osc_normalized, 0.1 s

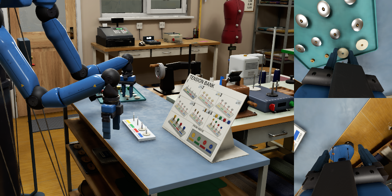R 556 -139 102, 0 0 -100, 0 -100 0, 94. L 371 595 34, 0 0 -100, 100 2 0, 35. Base. Camera 1058 -1392 652, -26 92 -29, 96 27 1

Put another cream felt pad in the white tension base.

[0.000, 0.000, 0.000, 0.000, 0.000, 0.000, -1.00, 0.041, -0.077, 0.053, 0.001, 0.000, -0.014, 0.36, 0.000, 0.000, 0.000]
